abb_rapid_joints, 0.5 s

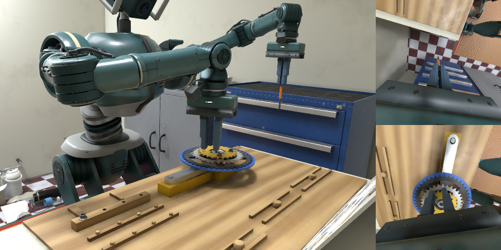R joints 89 25 -80 101 -90 99 145, 433 -59 100, 1 0 -100, -94 -35 -1, 19. L joints 144 62 -126 102 115 -99 125, 408 346 232, 0 0 -100, -100 -3 0, 4. Torso joints 319. Base. Camera 875 -647 321, -64 73 -23, 75 67 4
T_ROB_R: MoveAbsJ [88.5,25.0,-80.1,100.9,-90.1,98.9,145.4], vmax, fine, tool0;
T_ROB_R: g_MoveTo 18.9;
T_ROB_L: MoveAbsJ [144.3,62.1,-126.3,101.7,115.3,-98.8,125.2], vmax, fine, tool0;
T_ROB_L: g_MoveTo 4.1;
Set_torso [318.6];
Set_base [0.0,0.0,0.0];

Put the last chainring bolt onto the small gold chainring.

T_ROB_R: MoveAbsJ [86.7,46.1,-77.3,111.2,-88.5,100.1,102.2], vmax, fine, tool0;
T_ROB_L: MoveAbsJ [144.3,62.0,-126.3,101.6,115.4,-98.8,125.2], vmax, fine, tool0;
T_ROB_L: g_MoveTo 0.3;
Set_base [-0.1,0.0,0.0];
